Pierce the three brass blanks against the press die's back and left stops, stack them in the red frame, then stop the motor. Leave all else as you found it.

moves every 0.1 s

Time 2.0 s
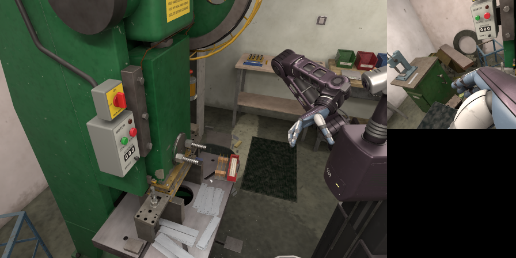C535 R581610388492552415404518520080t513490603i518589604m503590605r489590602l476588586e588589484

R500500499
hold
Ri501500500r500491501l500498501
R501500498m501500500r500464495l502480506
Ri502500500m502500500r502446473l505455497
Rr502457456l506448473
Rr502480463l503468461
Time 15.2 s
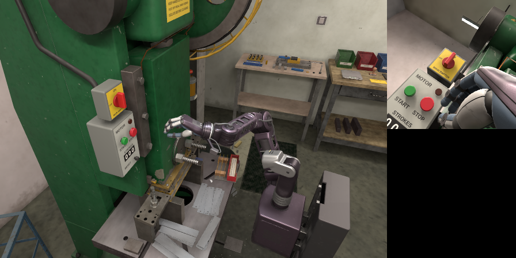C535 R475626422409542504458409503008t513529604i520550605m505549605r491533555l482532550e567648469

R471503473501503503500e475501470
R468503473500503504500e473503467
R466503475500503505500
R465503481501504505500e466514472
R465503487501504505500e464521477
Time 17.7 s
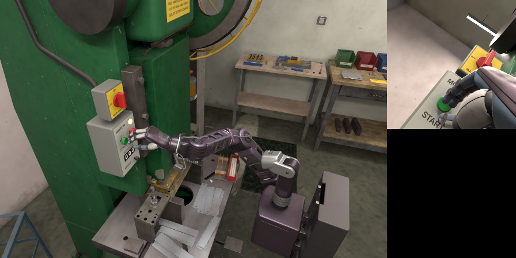C535 R451629411410543510457410503016t513529604i520555607m506561609r491533555l482532550e546655453

R550502520501494484500i500495499m499493498e534485539
R548504525501495485500m499488496e534490539
R543505529501495486500i500497499m500489496e531496538
R539506531501495488500m500494498
R535506531501496490500
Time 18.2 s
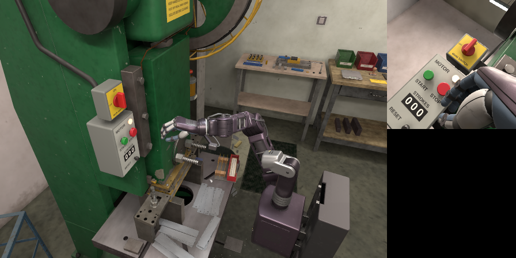C535 R476632425423564502436423496008t513529604i520550606m505551605r491533555l482532550e562651473

R531505528501497491500
R522504521500498493500
R513502513500499495500
R506501505
hold
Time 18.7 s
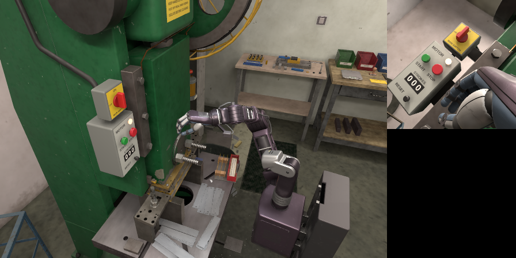C535 R487634435430572500428430493008t513529604i520549605m505550605r491533555l482532550e569654483

hold
hold
hold
hold
hold
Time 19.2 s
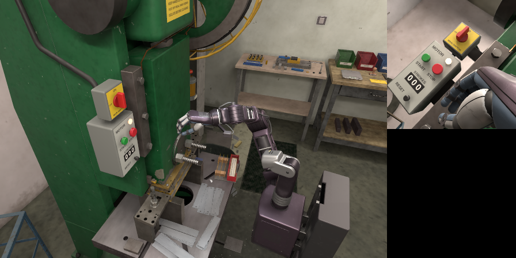C535 R487634435430572500428431493008t513529604i520549605m505550605r491533555l482532550e570654483

hold
hold
hold
hold
hold
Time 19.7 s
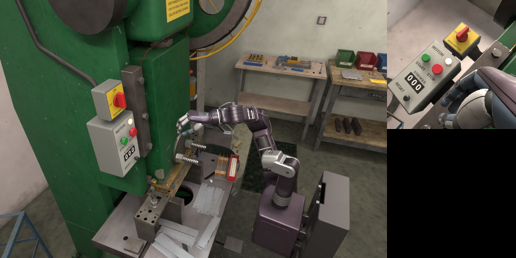C535 R487634435430572500428431493008t513529604i520549605m505550605r491533555l482532550e570654483

hold
hold
B500500494
B500499483
R500500499 B501498470
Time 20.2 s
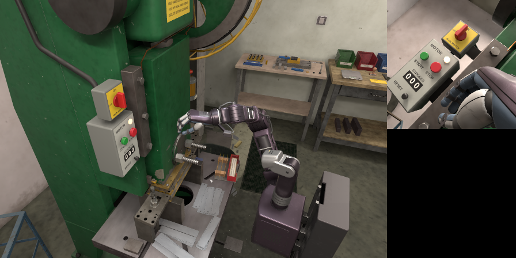C535 R488634438430572502428431495008t513529604i520549605m505550605r491533555l482532550e572654484

B501498459
B501498449
B501497441
B502497434
B502497428
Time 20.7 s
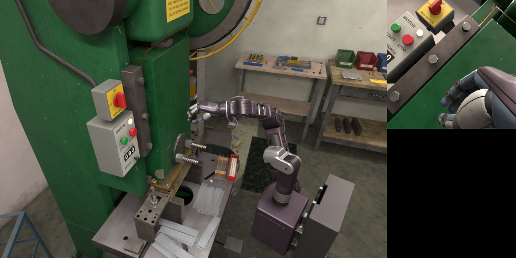C535 R498634459432572515429431509008t513529604i520549605m505550605r491533555l482532550e589654488

B501496424
B501496421
B502496424
B502496426
B502497431
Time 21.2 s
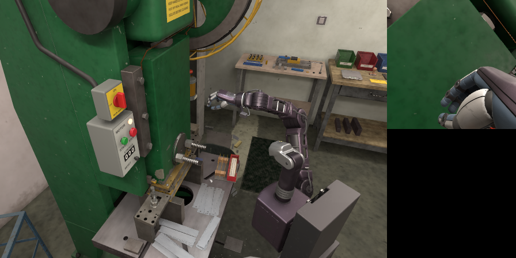C535 R520634485439572534434431529008t513529604i520549605m505550605r491533555l482532550e615654487

B501497436
B501497445
B501498455
B501499466
B501499477
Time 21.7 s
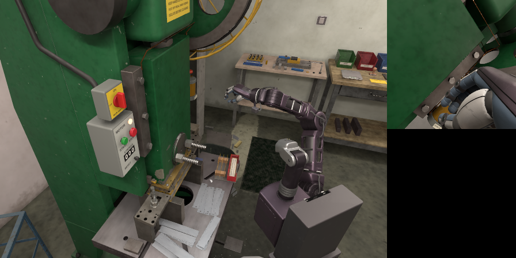C535 R539634498447572545441430541008t513529604i520549605m505550605r491533555l482532550e631654481

B501499489
hold
hold
hold
hold
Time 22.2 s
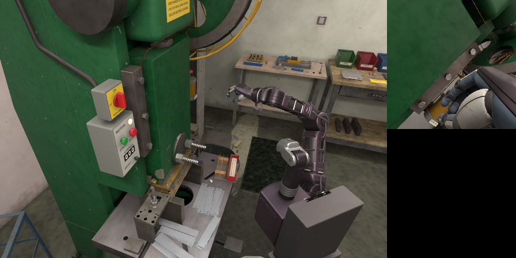C535 R540634499448572546442430542008t513529604i520549605m505550605r491533555l482532550e632654481

hold
hold
hold
hold
R498501501
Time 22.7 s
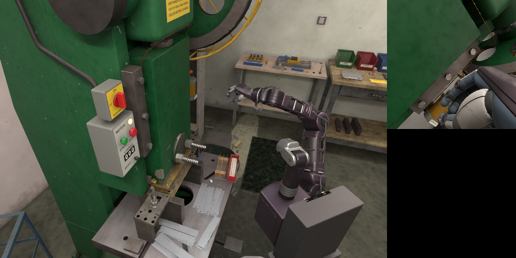C535 R540634499448572546442430542008t513529604i520549605m505550605r491533555l482532550e632654481

R498503501
R498507501e504507500
R498512501e503513500
R498517501e503518499
R498521501e504521500
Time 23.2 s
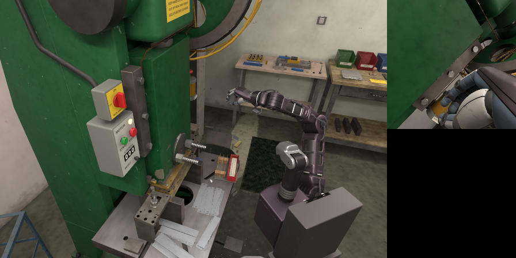C535 R540639499448572546442430542008t513529604i520549605m505550605r491533555l482532550e632659481

R498525501e505523501
R499526501e506523502
R499524501e505522501
R498521501e504521500
R498521500e503521500
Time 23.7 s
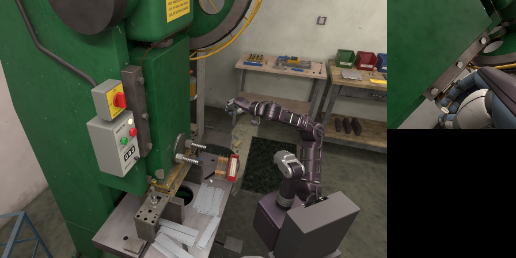C535 R540651499448572546442430542008t513529604i520549605m505550605r491533555l482532550e633670482

R498521500e503521500
R498523501e504522500
R498521501e503521500
R499521501e504521500
R498521501e503521500
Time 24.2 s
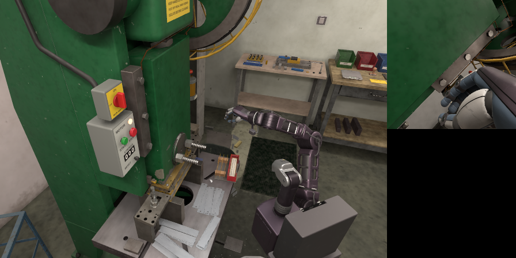C535 R540663499448572546442430542008t513529604i520549605m505550605r491533555l482532550e633682482

R498522501e503522500
R498522500e503522500
R499521500e503522500
R499521501e503521500
R498522501e503521500
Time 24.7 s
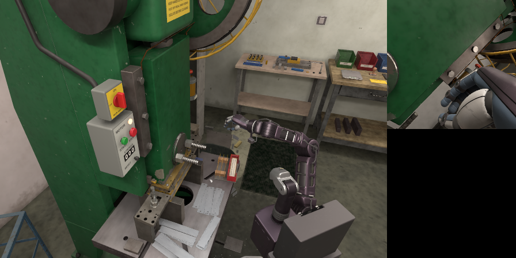C535 R540674499448572546442430542008t513529604i520549605m505550605r491533555l482532550e633693482

R498521501e503521500
R498521501e503521500
R498522501e504521500
R499521501e503521500
R499521500e503521500
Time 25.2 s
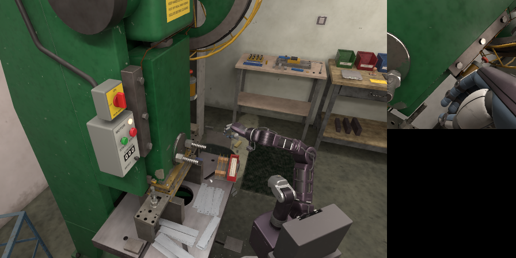C535 R540685499448572546442430542008t513529604i520549605m505550605r491533555l482532550e633704482

R498521500e503521500
R498519501e502520499
R498515501e501519497
R499510501e501513498
hold
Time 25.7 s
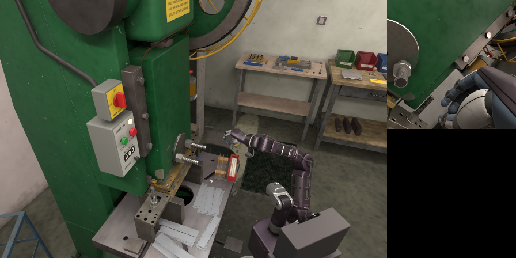C535 R540694499448572546442431542008t513529604i520549605m505550605r491533555l482532550e632714481

hold
hold
hold
hold
hold
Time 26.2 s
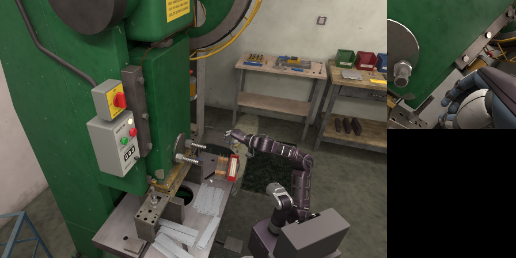C535 R540694499448572546442430542008t513529604i520549605m505550605r491533555l482532550e632714481

hold
hold
hold
hold
hold
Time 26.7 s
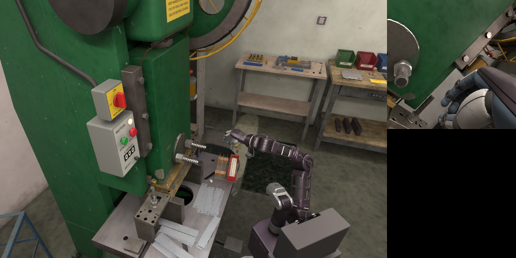C535 R540694499448572546442431542008t513529604i520549605m505550605r491533555l482532550e632714481

hold
hold
R498501500
R497506504499500498500
R494514512499499494500
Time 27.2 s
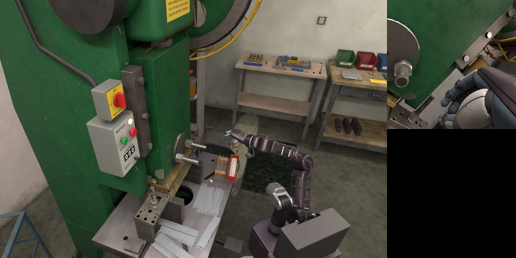C535 R540694500449572546441431542008t513529604i520549605m505550605r491533555l482532550e632714481

R492523521498499490500
R490531528497498486500
R489537531496497484500
R490540532496496484500
R492541531497495484500
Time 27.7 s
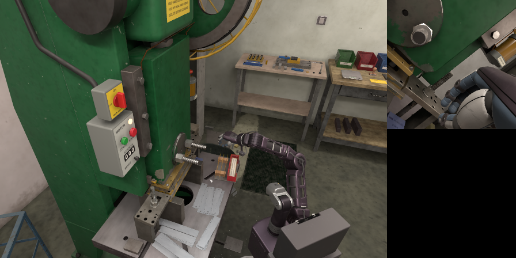C535 R536711513466585539424450543008t513529604i520549605m505550605r491533555l482532550e626720489

R493541530498495484500e490514513
R494542530498494484500e489514512
R495543529497493484500e488516513
R495543529497493485500e487517513
R495543529498493485500
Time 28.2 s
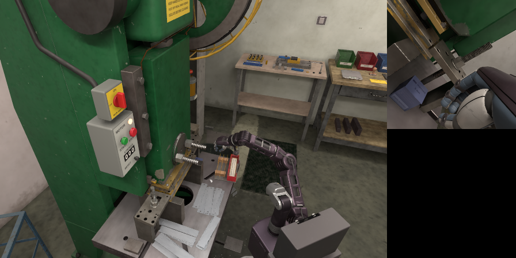C535 R535734529488594532409477534008t513529604i520549605m505550605r491533555l482532550e618729496

R495543528499492486500
R495541526499492487500
R496536523499493489500
R496527518499495492500
R497516511499497495500
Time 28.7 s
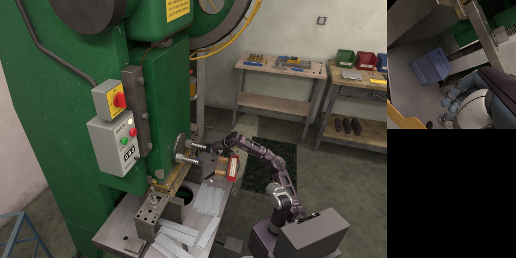C535 R534754542505596529403498522008t513529604i520549605m505550605r491533555l482532550e609738500

R497507504
hold
R499501501
hold
hold
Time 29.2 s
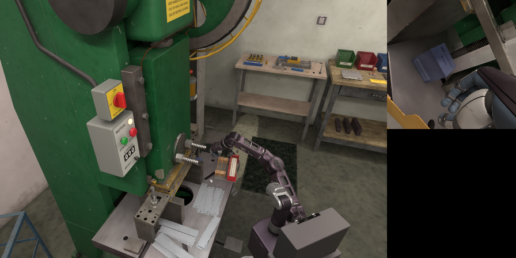C535 R533755543506596529402500521008t513529604i520549605m505550605r491533555l482532550e607739501

hold
R499501502
hold
R499502502
hold
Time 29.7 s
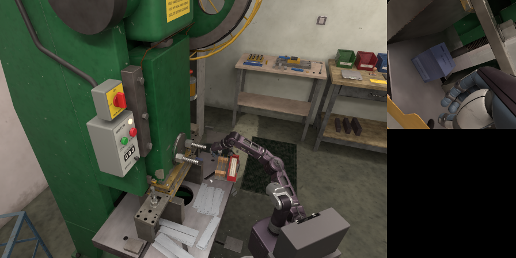C535 R533755543506596529402500521008t513529604i520549605m505550605r491533555l482532550e607739501

hold
hold
hold
hold
hold
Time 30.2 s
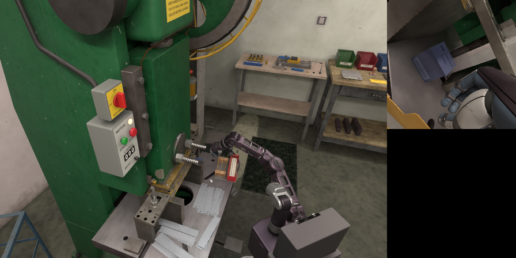C535 R533756543506596529402500521008t513529604i520549605m505550605r491533555l482532550e607739501

hold
hold
hold
hold
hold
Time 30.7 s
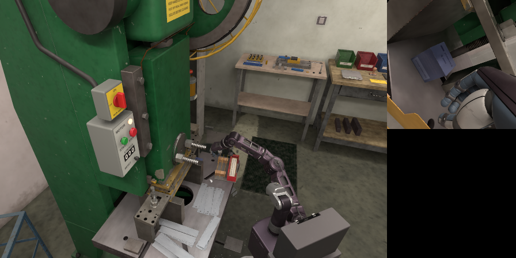C535 R533756543506596529402500521008t513529604i520549605m505550605r491533555l482532550e607739501

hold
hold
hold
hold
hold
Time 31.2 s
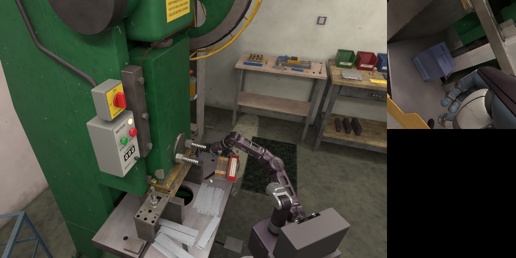C535 R533756543506596529402500521008t513529604i520549605m505550605r491533555l482532550e607739501

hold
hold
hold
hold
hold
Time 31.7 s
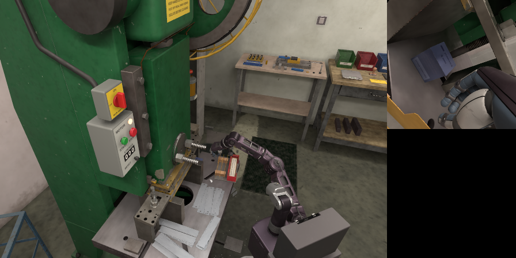C535 R533756543506596529402500521008t513529604i520549605m505550605r491533555l482532550e607739501

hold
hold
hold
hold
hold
